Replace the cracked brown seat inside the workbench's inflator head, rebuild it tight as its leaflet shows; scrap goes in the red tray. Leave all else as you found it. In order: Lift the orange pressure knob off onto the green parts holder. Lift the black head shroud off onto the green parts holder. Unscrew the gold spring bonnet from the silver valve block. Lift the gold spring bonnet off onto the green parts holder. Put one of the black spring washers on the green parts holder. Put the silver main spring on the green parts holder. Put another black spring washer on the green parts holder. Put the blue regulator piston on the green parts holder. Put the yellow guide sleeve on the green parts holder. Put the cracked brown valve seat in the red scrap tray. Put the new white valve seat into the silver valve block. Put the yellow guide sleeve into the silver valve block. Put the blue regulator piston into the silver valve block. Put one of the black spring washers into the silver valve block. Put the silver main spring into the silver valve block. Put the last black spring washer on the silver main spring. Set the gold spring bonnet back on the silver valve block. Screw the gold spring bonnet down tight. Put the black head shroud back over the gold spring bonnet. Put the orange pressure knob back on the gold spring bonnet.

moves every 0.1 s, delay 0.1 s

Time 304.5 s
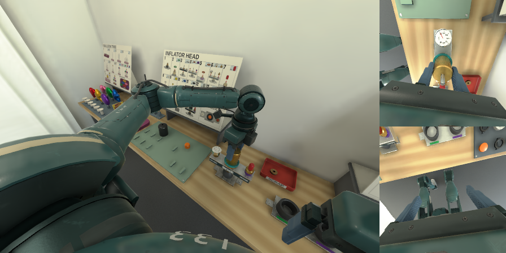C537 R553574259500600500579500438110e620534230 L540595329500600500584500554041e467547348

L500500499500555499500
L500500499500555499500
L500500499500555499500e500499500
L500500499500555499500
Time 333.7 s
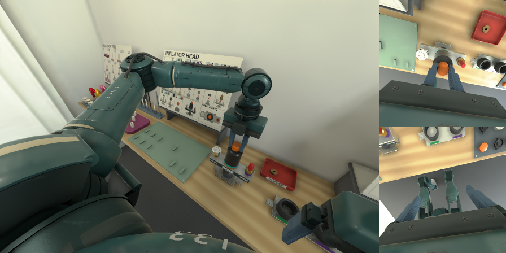C537 R553574259500600500579500438110e620534230 L540585329500600500578500438027e466528346

hold
hold
hold
hold
L500490499
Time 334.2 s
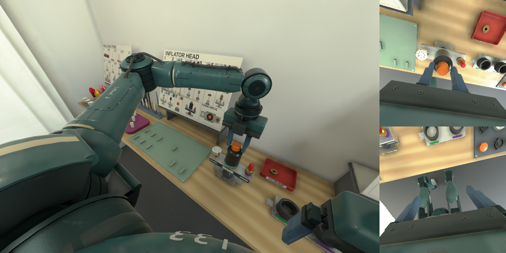C537 R553574259500600499579500438110e620534230 L540585329500600500578500438040e466528346

L500479499
L498472496
L494471493499500500540
L484475488
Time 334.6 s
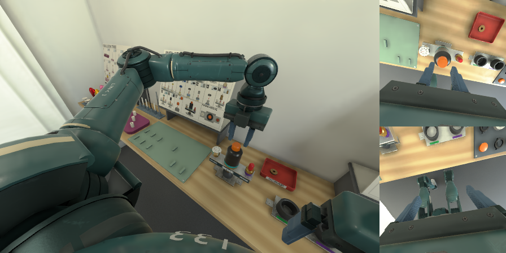C537 R553574259500600499579500438110e620534230 L539576328500600500578500438040e465525345

L476481483
L473486482e479492498
L477488484e482491497
L483491489
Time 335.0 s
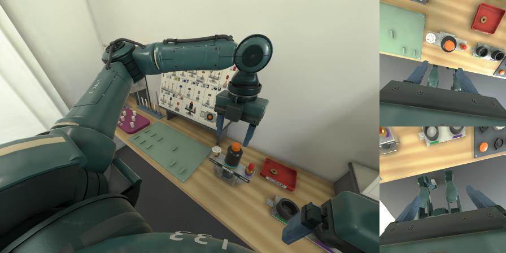C537 R553574259500600499579500438110e620534230 L530568321501600500578500438075e458521344

L488494493
L493498496
hold
hold
